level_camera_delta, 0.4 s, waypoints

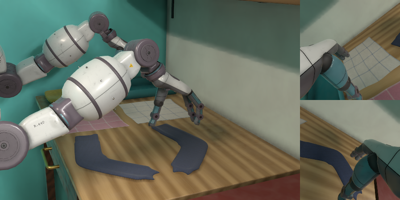R 82 420 1115, 0 100 0, 96 0 28, 119, tips 21 -14 152, 30 130 154, 6 130 155. L -91 386 1565, 0 100 0, -96 0 -28, 119, tips 21 14 152, 30 -130 154, 6 -130 154. Base. Camera 543, 0 30 95, 100 -1 0

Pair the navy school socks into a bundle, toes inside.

R501499496500500500500 L501497496501500500500 B493450509
